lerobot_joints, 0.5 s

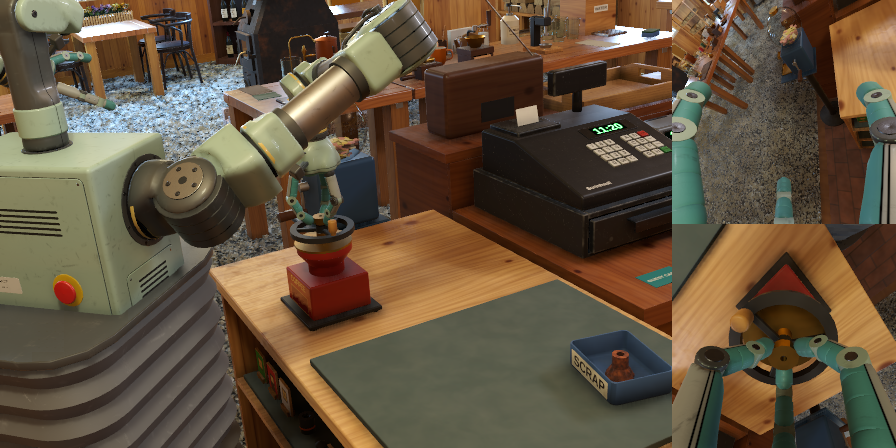R joints -52 140 49 117 -91 78 157, 435 -218 1068, 0 0 -100, 46 89 0, 23, tips 0 -19 146, 17 10 146, -17 10 146. L joints 96 68 -44 144 -130 104 -73, 419 239 1302, 82 -29 -50, -39 -91 -11, 142, tips 0 82 147, 71 -41 147, -71 -41 147. Torso joints 418. Base. Camera -832 -773 1590, 86 36 -36, 35 -93 -10
{"right_j1.pos": -52.1, "right_j2.pos": 140.1, "right_j3.pos": 49.4, "right_j4.pos": 116.6, "right_j5.pos": -91.5, "right_j6.pos": 78.3, "right_j7.pos": 157.0, "right_grip.pos": 16, "right_thumb_x.pos": 0.0, "right_thumb_y.pos": -19.4, "right_thumb_z.pos": 146.2, "right_index_x.pos": 17.0, "right_index_y.pos": 9.8, "right_index_z.pos": 145.9, "right_middle_x.pos": -16.7, "right_middle_y.pos": 9.9, "right_middle_z.pos": 146.0, "left_j1.pos": 96.2, "left_j2.pos": 67.7, "left_j3.pos": -43.6, "left_j4.pos": 144.0, "left_j5.pos": -130.1, "left_j6.pos": 104.4, "left_j7.pos": -72.6, "left_grip.pos": 100, "left_thumb_x.pos": 0.0, "left_thumb_y.pos": 82.0, "left_thumb_z.pos": 146.6, "left_index_x.pos": 71.1, "left_index_y.pos": -41.1, "left_index_z.pos": 146.5, "left_middle_x.pos": -71.1, "left_middle_y.pos": -41.0, "left_middle_z.pos": 146.5, "t1.pos": 417.9, "forward.pos": 0.0, "left.pos": 0.0, "turn_left.pos": 0.0}

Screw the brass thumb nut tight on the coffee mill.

{"right_j1.pos": -51.7, "right_j2.pos": 140.2, "right_j3.pos": 49.4, "right_j4.pos": 116.4, "right_j5.pos": -91.0, "right_j6.pos": 78.6, "right_j7.pos": 155.1, "right_grip.pos": 6, "right_thumb_x.pos": 0.0, "right_thumb_y.pos": -12.9, "right_thumb_z.pos": 143.7, "right_index_x.pos": 9.5, "right_index_y.pos": 5.3, "right_index_z.pos": 142.9, "right_middle_x.pos": -10.2, "right_middle_y.pos": 3.9, "right_middle_z.pos": 143.0, "left_j1.pos": 96.2, "left_j2.pos": 67.7, "left_j3.pos": -43.6, "left_j4.pos": 144.0, "left_j5.pos": -130.1, "left_j6.pos": 104.4, "left_j7.pos": -72.6, "left_grip.pos": 100, "left_thumb_x.pos": 0.0, "left_thumb_y.pos": 82.0, "left_thumb_z.pos": 146.6, "left_index_x.pos": 71.1, "left_index_y.pos": -41.1, "left_index_z.pos": 146.5, "left_middle_x.pos": -71.1, "left_middle_y.pos": -41.0, "left_middle_z.pos": 146.5, "t1.pos": 418.0, "forward.pos": -0.2, "left.pos": -0.1, "turn_left.pos": 0.0}
